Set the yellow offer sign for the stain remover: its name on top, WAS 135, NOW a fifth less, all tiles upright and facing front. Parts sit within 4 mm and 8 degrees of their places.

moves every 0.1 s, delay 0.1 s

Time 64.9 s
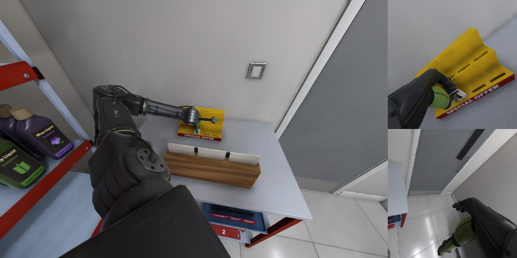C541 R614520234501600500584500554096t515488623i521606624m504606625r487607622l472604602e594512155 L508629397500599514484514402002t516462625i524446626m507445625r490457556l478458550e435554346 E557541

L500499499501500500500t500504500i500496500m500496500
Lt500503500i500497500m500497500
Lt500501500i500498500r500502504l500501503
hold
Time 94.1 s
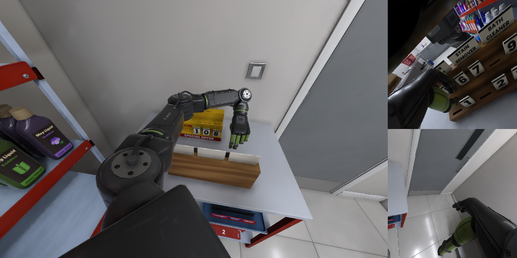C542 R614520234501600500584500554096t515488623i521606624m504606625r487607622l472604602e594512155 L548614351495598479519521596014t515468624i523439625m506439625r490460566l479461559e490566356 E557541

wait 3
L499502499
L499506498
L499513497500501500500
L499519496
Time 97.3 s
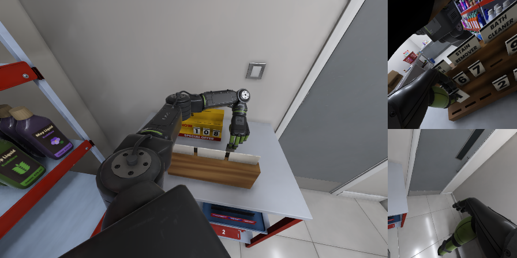C541 R614520234500600500584500554096t515488623i521606624m504606625r487607622l472604602e593512155 L547610351497598479511521597000t515460625i524445625m506445626r490459557l478458552e486564357 E557541

L491474509501471500500r500499499l500500499
L487486515501463500500
L484494519501458499500
L481498524501454500500
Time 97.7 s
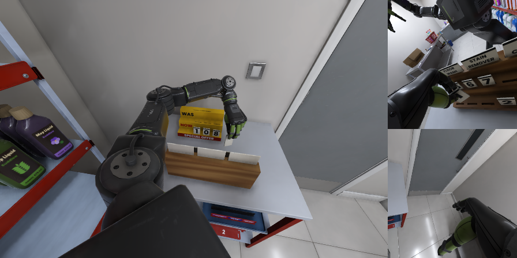C542 R614520234500600500584500554096t515488623i521606624m504606625r487607622l472604602e594512155 L543603357507598482461519590000t515460625i524445625m506445626r490458556l478458551e466562357 E557541

L478499528501452500500
L477499531501452500500
L476499533501453501500
L476498534500452501500
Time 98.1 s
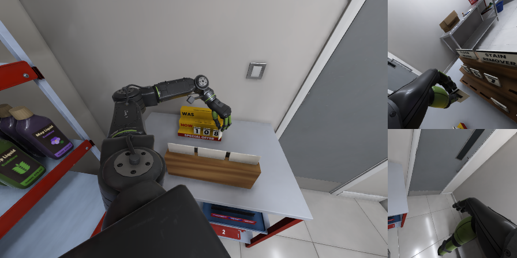C541 R614520234501600500584500554096t515488623i521606624m504606625r487607622l472604602e594512155 L534603372515599492411517542000t515460625i524445625m506445626r490458556l478458551e442557350 E557541

L476499534501452501500
L477499533501454501500
L479498531500456500500e478493485
L480498529500458501500e486496489
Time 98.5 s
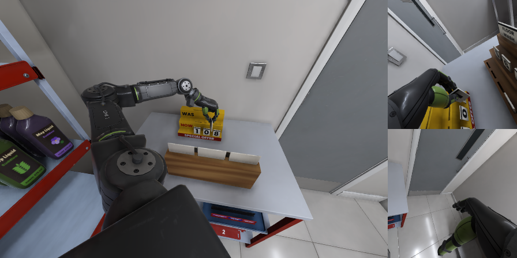C541 R614520234501600500584500554096t515488623i521606624m504606625r487607622l472604602e594512155 L524603387515599503404515476000t515460625i524445625m506445626r490458556l478458551e429553342 E557541

L482498528500459501500
L483499527500460501500
L484499525500459501500
L484499525500458501500
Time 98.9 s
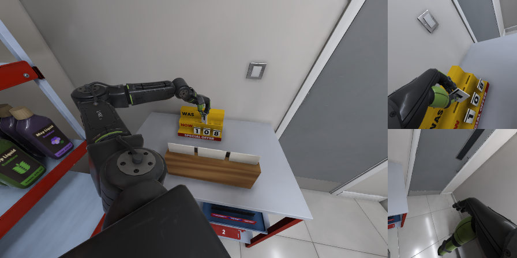C541 R614520234501600500584500554096t515488623i521606624m504606625r487607622l472604602e594512155 L516603400509599510435513425000t515460625i524445625m506446626r490458556l478458551e427551341 E557541

L487498521500462501500
L490498516499468501500
L494500510499478501500
L496500505500487501500
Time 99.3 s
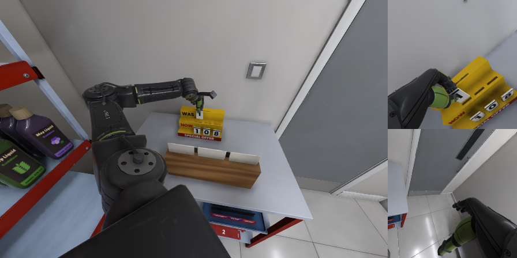C542 R614520234501600500584500554096t515488623i521606624m504606625r487607622l472604602e594512155 L511603407503599512475512404000t515460625i524445625m506446626r490458556l478458551e433554345 E557541

L498501502500493501500
L499501500
hold
hold
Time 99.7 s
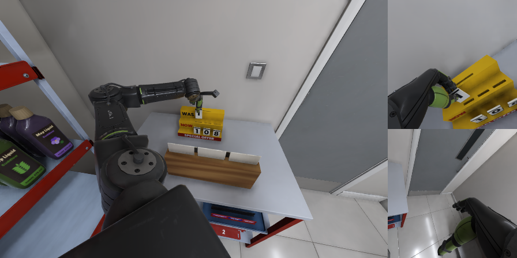C541 R614520234501600500584500554096t515488623i521606624m504606625r487607622l472604602e594512155 L511604408502599512481512403000t515460625i524445625m506446626r490458556l478458551e434554346 E557541

L500499498
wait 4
L500498498t500491497r500499500
L500497498
hold
L500498498
hold
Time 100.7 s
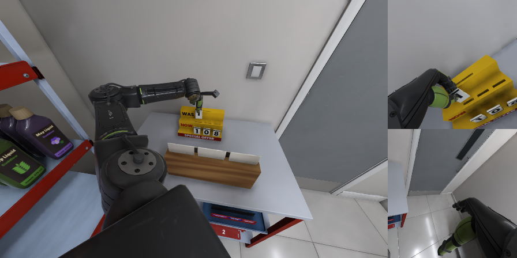C541 R614520234501600500584500554096t515488623i521606624m504606625r487607622l472604602e594512155 L511603408502599512481512403000t515460625i524445625m506446626r490457556l478458551e434554346 E557541

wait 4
L499501499500501500500
L499504499500502501500
L499507499500502502500
L499509498500502501500
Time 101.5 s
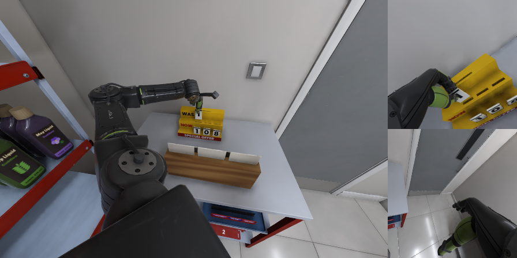C541 R614520234501600500584500554096t515488623i521606624m504606625r487607622l472604602e594512155 L510606408500599512479511403000t515460625i524445625m506446626r490457556l478458551e434554346 E557541

L499509498
L500508499
L500506499
L500504499
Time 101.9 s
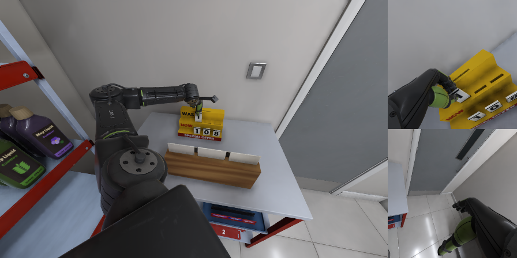C541 R614520234501600500584500554096t515488623i521606624m504606625r487607622l472604602e594512155 L510610408500599511478511403000t515460625i524445625m506446626r490457556l478458551e434555346 E557541

L500503499
L500503498
L499502498
hold
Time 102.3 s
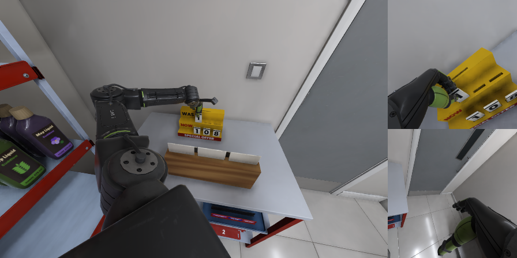C541 R614520234501600500584500554096t515488623i521606624m504606625r487607622l472604602e594512155 L511612408500599511478511403000t515460625i524445625m506446626r490457556l478458551e435555346 E557541

hold
hold
L500503499502500500500
L500506498504500500500t500493498m500504498
L500506497t500498499i500501499m500501499
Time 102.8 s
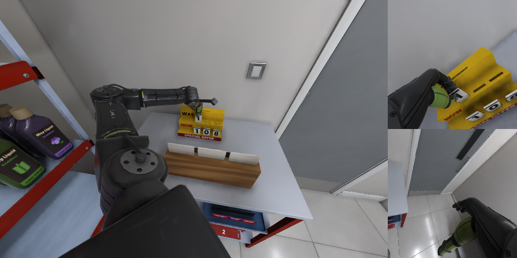C541 R614520234501600500584500554096t515488623i521606624m504606625r487607622l472604602e594512155 L510613408500599513478513403000t515460625i524445625m506446626r490457556l478458551e434555346 E557541

L499503498502500499500t500501500i500499500m500499500
Lt500503500i500496500m500497500
Lt500504500i500495500m500496500
hold
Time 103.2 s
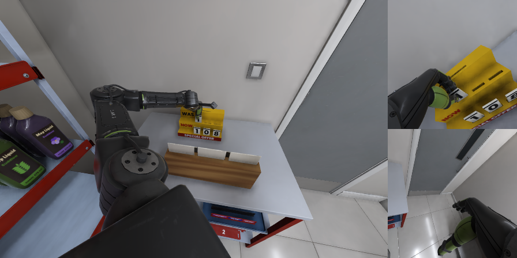C541 R614520234501600500584500554096t515488623i521606624m504606625r487607622l472604602e594512155 L510615408501599516478516404005t515463625i524442625m506443626r490457556l478458551e434555346 E557541

Lt500503500i500500501r500502503l500501503
Lr500503504
Lr500502506l501502506
Ll501501504
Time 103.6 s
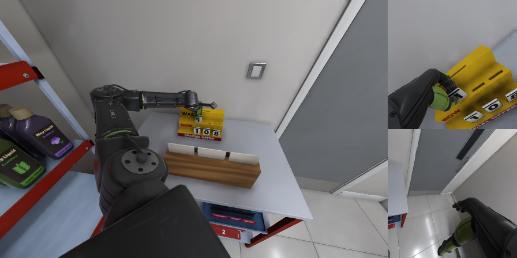C541 R614520234501600500584500554096t515488623i521606624m504606625r487607622l472604602e594512155 L510615408501599516478516404010t515466625i524441626m506441626r490460559l478459553e434555346 E557541

Lr500500503l501501502
Ll500500501
L500498499r500500501
L500494499
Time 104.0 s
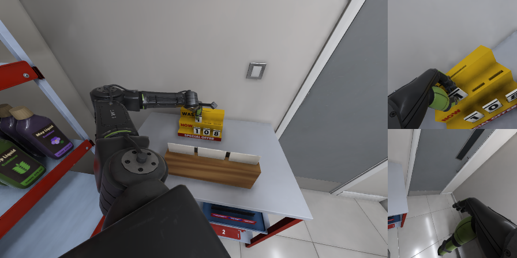C541 R614520234501600500584500554096t515488623i521606624m504606625r487607622l472604602e594512155 L510615408501599516478516404010t515466625i524441626m506441625r490460563l478461557e434555346 E557541

L500488499t500502500i500498500m500497500r500500501l500500501
L500481498r500500502
L500478497500501500500i500498500l501500502
L499481497500505500500
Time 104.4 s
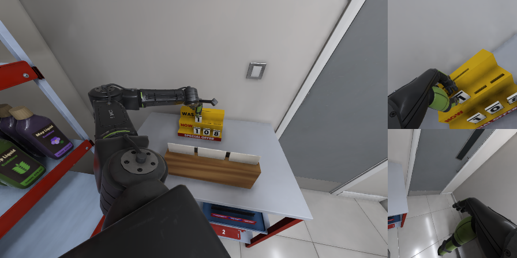C542 R614520234501600500584500554096t515488623i521606624m504606625r487607622l472604602e594512155 L511608408501599516477516404014t514468625i524439626m506439625r490460565l478461558e433554345 E557541

L498487495500510500500r500500501
L498493491501518500500
L498497488501526500500e481495486
L497499486500530500500e481494484
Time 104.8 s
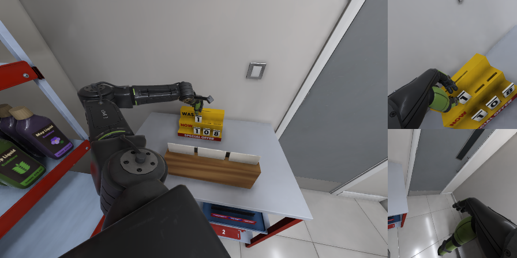C541 R614520234501600500584500554096t515488623i521606624m504606625r487607622l472604602e594512155 L510605406504599516458516411014t515468625i524439626m506438625r490460566l479461559e429552342 E557541

L497498485500531499500e485490486
L497499484500531499500
L498498484500529499500
L498499484500528500500
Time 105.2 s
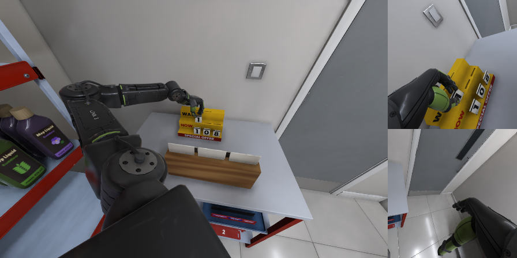C541 R614520234501600500584500554096t515488623i521606624m504606625r487607622l472604602e594512155 L509605400512599512423516438014t515468625i524439626m506438625r490460566l479461559e423549337 E557541

L497499483500529499500e496509497
L497499480500532499500e497515499
L498499477500537499500
L498498475500541499500
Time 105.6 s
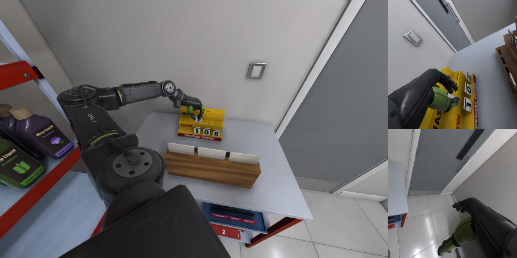C541 R614520234501600500584500554096t515488623i521606624m504606625r487607622l472604602e594512155 L508605391517598504403517485014t515468625i524439626m506438625r490460566l479461559e422553336 E557541

L498499472500545499500
L498499470500548499500
L497500469499550500500
L497500469499551500500
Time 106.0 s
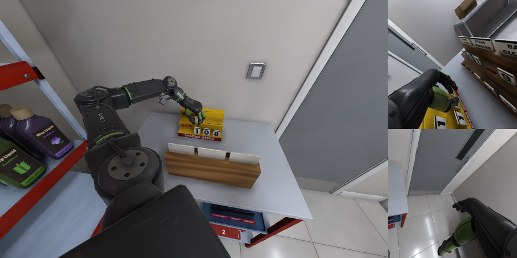C541 R614520234501600500584500554096t515488623i521606624m504606625r487607622l472604602e594512155 L507605380518598493412519543014t515468625i524439626m506438625r490460566l479461559e427555340 E557541

L498499470499550501500
L498500471499549501500
L498500474499548501500
L498501478499545502500
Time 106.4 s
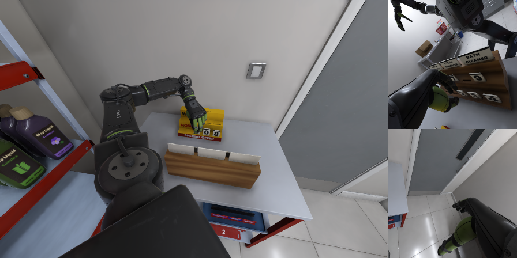C542 R614521234501600500584500554096t515488623i521606624m504606625r487607622l472604602e594512155 L505605366508598481471521594014t515468625i524439626m506438625r490460566l479461559e443557351 E557541

L498502483500538502500e527501512
L499505487500530501500e520499508
L499511491500520501500
L499515494500511501500
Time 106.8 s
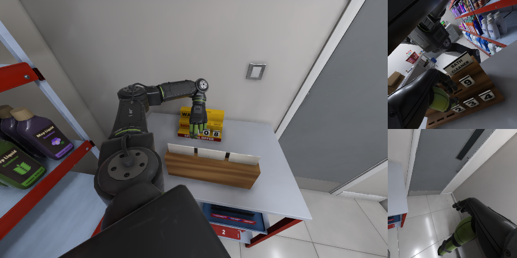C541 R614521234501600500584500554096t515488623i521606624m504606625r487607622l472604602e594512155 L504608361498598479513521597014t515468625i524439626m506438625r490460566l479461559e450558354 E557541

L499514497500505501500
L499511498
L500506499
L500502499
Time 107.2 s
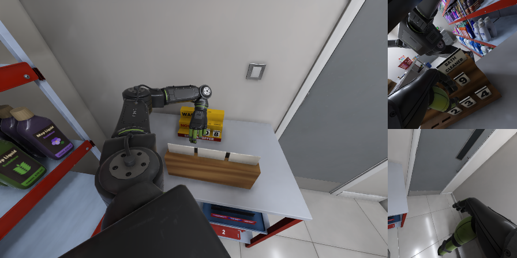C542 R614521234501600500584500554096t515488623i521606624m504606625r487607622l472604602e594512155 L504614360495598479520521596014t515468625i524439626m506438625r490460566l479461559e453559355 E557541

L500500498
hold
hold
L499502499
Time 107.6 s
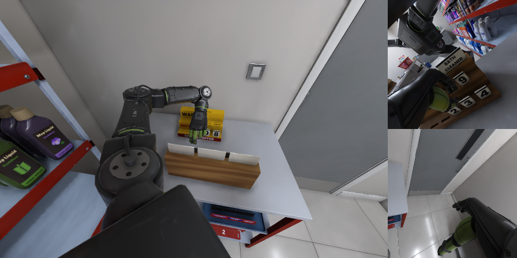C541 R614521234501600500584500554096t515488623i521606624m504606625r487607622l472604602e594512155 L504614360495598479519521596014t515468625i524439626m506438625r490460566l479461559e453559355 E557541

L499506498
L499513497
L499519497501500500500
L499521497
